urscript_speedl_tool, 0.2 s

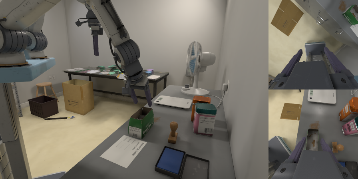R 36 223 604, 24 85 47, 89 0 -45, 54. L -213 34 877, 0 100 0, 32 0 -95, 80. Camera 351, 0 27 96, 100 0 0

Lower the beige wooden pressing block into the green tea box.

speedl(in_tool([0.001, 0.000, -0.002, 0.00, 0.00, 0.00]), a=5) # right
rq_move(82) # right
speedl(in_tool([0.000, 0.000, 0.000, 0.00, 0.00, 0.00]), a=5) # left
rq_move(0) # left
